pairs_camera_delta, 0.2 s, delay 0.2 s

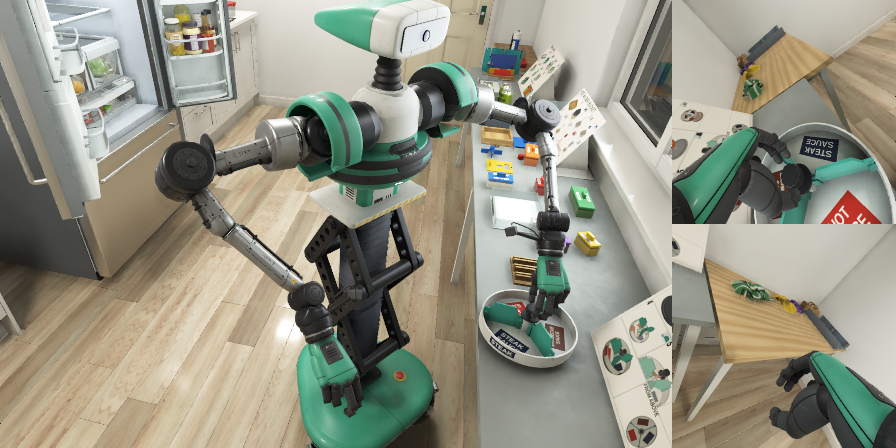R 18 351 904, 7 89 44, 49 36 -80, 29, tips 15 25 124, 23 69 125, 7 69 126, -10 40 66, -22 39 60. L 512 212 1163, -4 82 57, 10 -57 82, 42, tips 15 -18 124, 24 -76 126, 7 -76 125, -10 -40 66, -22 -39 59. Base. Camera 943, 2 -82 -58

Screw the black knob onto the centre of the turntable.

R: position x=+0 y=+0 z=+0 | L: position x=+2 y=-1 z=+3 rotation rx=+1.2 ry=-27.0 rz=-19.5 grip=+1 thumb thumb_x=+0 thumb_y=+0 thumb_z=+0 index index_x=+0 index_y=+0 index_z=+0 ring ring_x=+0 ring_y=+0 ring_z=-1 little little_x=+0 little_y=+0 little_z=+0 | base forward=+0 left=+0 turn_left=+0.0
